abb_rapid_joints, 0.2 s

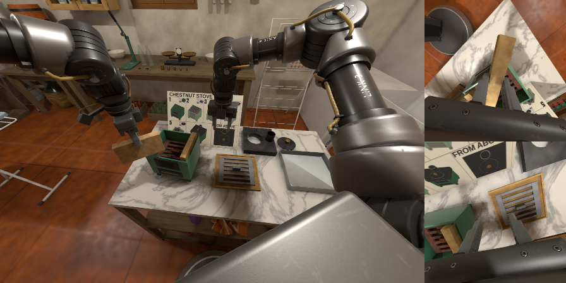R joints 118 28 -121 97 -70 22 10, 551 -253 230, 0 0 -100, -55 -83 0, 50. L joints 127 4 -125 90 -58 36 91, 545 77 286, 0 0 -100, 99 10 0, 24. Torso joints 778. Base. Head -23 46. Camera 126 -32 636, 64 -27 -72, -38 -92 0
T_ROB_R: MoveAbsJ [117.9,28.4,-120.7,97.3,-70.5,22.2,9.5], vmax, fine, tool0;
T_ROB_R: g_MoveTo 49.8;
T_ROB_L: MoveAbsJ [126.9,4.1,-124.8,90.4,-58.0,36.5,91.1], vmax, fine, tool0;
T_ROB_L: g_MoveTo 23.7;
Set_torso [778.5];
Set_base [0.0,0.0,0.0];
Set_head [-22.5,45.9];

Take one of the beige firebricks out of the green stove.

T_ROB_R: MoveAbsJ [117.0,21.7,-118.3,96.1,-69.7,23.3,16.4], vmax, fine, tool0;
T_ROB_L: MoveAbsJ [128.5,6.6,-125.0,96.8,-56.0,34.6,85.3], vmax, fine, tool0;
T_ROB_L: g_MoveTo 0.0;
Set_base [0.1,0.0,0.0];
Set_head [-22.4,45.9];
